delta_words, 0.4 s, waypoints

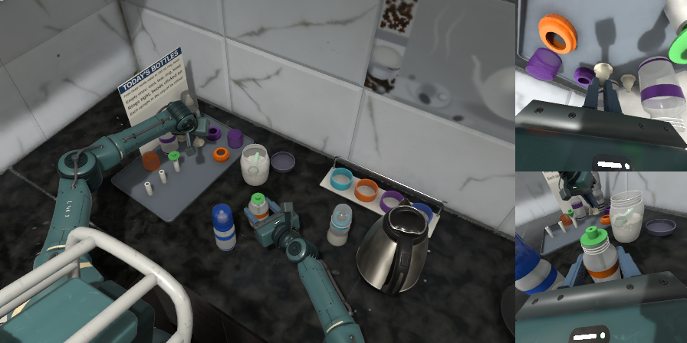R -20 929 650, -51 26 82, 85 0 53, 54. L -214 935 938, 6 86 50, -99 1 10, 11. Base. Camera 998, -2 77 64, 100 2 0

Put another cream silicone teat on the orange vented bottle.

R right 0 close 7 L right 13 up 72 near 48 cw 17 close 1 B500500500
